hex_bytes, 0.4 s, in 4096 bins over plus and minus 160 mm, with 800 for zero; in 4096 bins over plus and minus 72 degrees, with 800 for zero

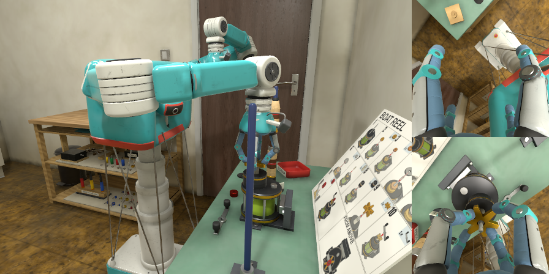R 120 221 559, -1 100 -1, -95 -1 31, 26, tips 0 -19 122, 32 0 122, 0 20 122, -32 0 123. L 39 65 966, 0 100 0, -33 0 -94, 126, tips 0 73 123, 73 0 123, 0 -73 123, -73 0 123. Base. Camera 372, 0 27 96, 100 2 0

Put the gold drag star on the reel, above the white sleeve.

808832802800800800B6B80074C83191781A8418008FE84F6E181A840800800800800800800000800800800800800800800800800800800800800800800
